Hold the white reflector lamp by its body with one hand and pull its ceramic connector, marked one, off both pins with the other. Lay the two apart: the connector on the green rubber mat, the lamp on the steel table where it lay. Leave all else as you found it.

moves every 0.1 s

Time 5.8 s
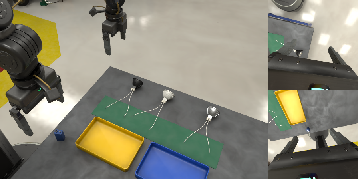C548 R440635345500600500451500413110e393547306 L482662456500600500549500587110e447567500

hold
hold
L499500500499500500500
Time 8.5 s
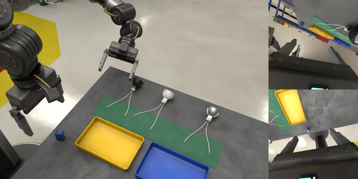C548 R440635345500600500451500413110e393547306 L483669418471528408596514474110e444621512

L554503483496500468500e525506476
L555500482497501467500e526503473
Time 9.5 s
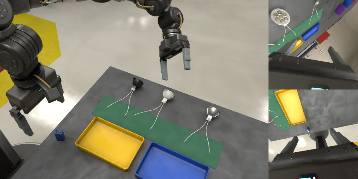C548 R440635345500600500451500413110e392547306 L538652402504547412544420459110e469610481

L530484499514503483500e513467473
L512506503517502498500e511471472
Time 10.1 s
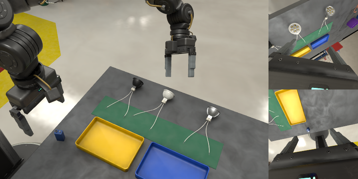C548 R440635345500600500452500413110e392547306 L539661407497574433553445435110e475597464

L490513518516493514500e505488477
L492507517514493512500e503488480
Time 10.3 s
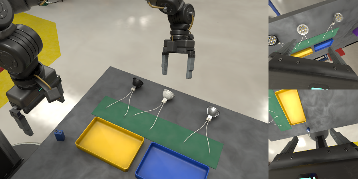C548 R440635345500600500451500413110e393547306 L537663410493581442560457433110e475594459

L494503517513492510500e502489482
L496500516512492508500e501491482
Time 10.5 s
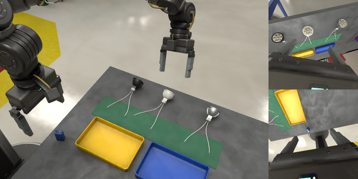C548 R440635345500600500451500413110e393547306 L536663414491585449567467433110e476592456

L498498514511493506500e501491484
L498497512509494505500
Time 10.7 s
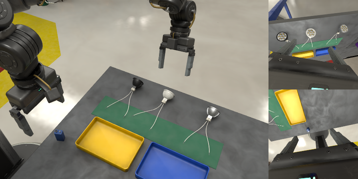C548 R440635345500600500451500413110e393547306 L536663417490589455571475434110e476590453

L499495510507495504500
L499495508506496503500
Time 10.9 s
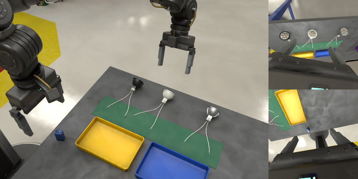C548 R440635345500600500451500413110e393547306 L536662419489590458574479436110e476589451

L499497506505497502500
L500498504503498501500
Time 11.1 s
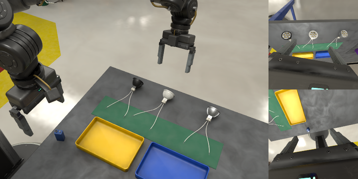C548 R440635345500600500451500413110e393547306 L536661420489591461575482437110e476588449

hold
L500499500
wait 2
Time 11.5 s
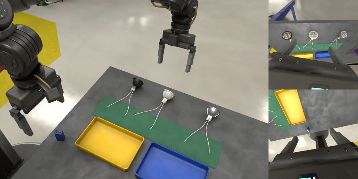C548 R440635345500600500451500413110e393547306 L536661420489592461576482437110e476588449

L499510496500500500460
L498522492500500500460
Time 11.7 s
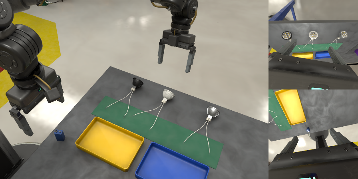C548 R440635345500600500451500413110e393547306 L536661420489592461576482437110e476589448

L498534488500500500460
L499539486500501500463
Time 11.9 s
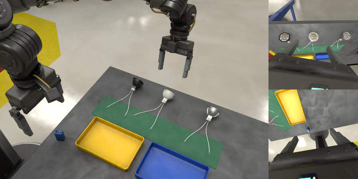C548 R440635345500600500451500413110e393547306 L536668417489592461575482437090e477593448

L498538486
L498531488
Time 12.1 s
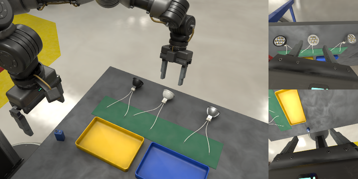C548 R440635345500600500451500413110e393547306 L535675415488592462575483436069e477598446

L498524491
L498520492
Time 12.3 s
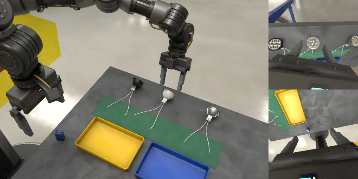C548 R440635345500600500451500413110e393547306 L535682412488592461575483436067e478602446

L498518493
L499515493
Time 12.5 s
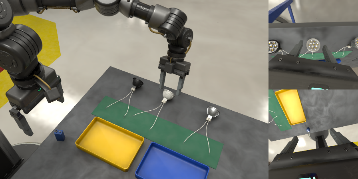C548 R440635345500600500451500413110e393547306 L534686411488591461575483436067e478604445

L500509496
hold
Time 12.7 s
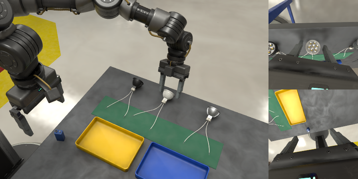C548 R440635345500600500451500413110e393547306 L534688410488592461575483436067e478606444

hold
L499499500
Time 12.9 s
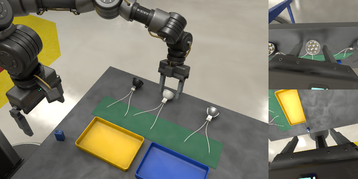C548 R440635345500600500451500413110e393547306 L534688410488592461575483436067e478606444

hold
hold
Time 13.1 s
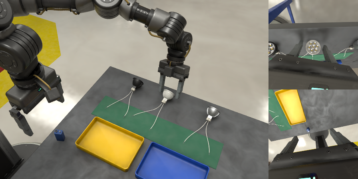C548 R440635345500600500451500413110e393547306 L534688410489592461575483436067e478606444

L500500500500500500460
L500499500500500500460
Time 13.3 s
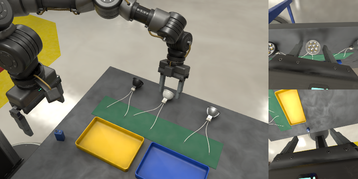C548 R440635345500600500451500413110e393547306 L534688410489592461575483436063e478606444

L499499500500500500460
L499500500500500500460
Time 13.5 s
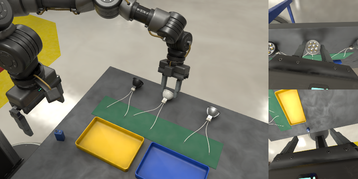C548 R440635345500600500451500413110e393547306 L534688410488592461575483436049e478606444

L500500500500500500490
L500500500500500500490
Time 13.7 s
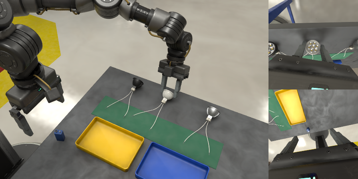C548 R440635345500600500451500413110e393547306 L534688410489592461575483436048e478606444

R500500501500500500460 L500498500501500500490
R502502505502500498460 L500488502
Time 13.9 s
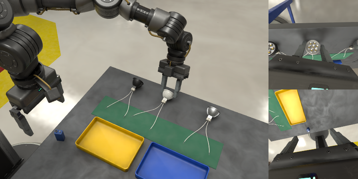C548 R440635346500600500451500413110e393547306 L534688410488592462575483436048e478605444

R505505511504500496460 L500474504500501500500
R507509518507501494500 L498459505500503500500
